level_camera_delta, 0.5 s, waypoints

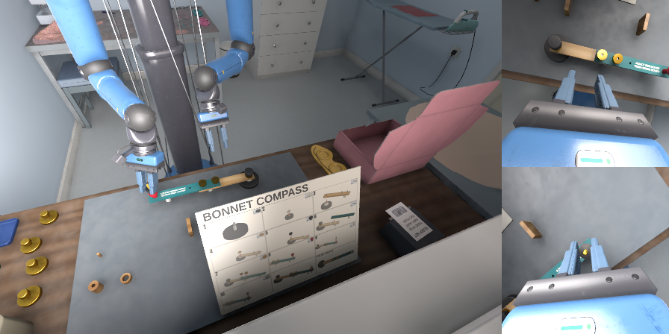R -294 585 414, -5 91 -40, -98 2 18, 23. L -88 546 575, 18 87 -46, -93 0 -37, 38. Base. Camera 689, 3 75 66, 100 -4 0

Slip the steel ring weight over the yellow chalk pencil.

R501498500500500500490 L500500499500500500500 B500500500
